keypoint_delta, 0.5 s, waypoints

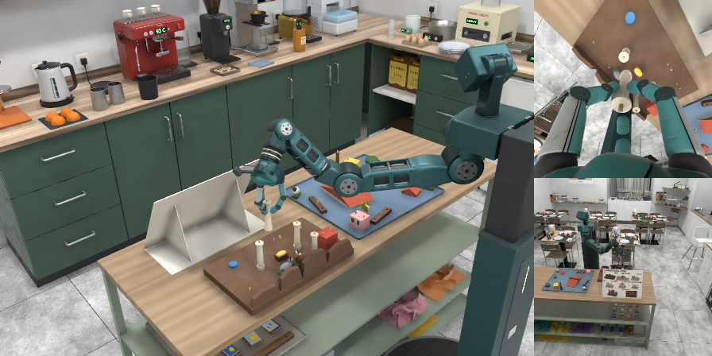R -35 860 1347, -5 99 -9, 53 10 84, 14, tips 0 -14 152, 13 8 152, -14 8 152. Base. Camera 1111, -2 49 87, 100 4 0

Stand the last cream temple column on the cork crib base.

R520586432514501506493499487t500507496i489494494m510493495
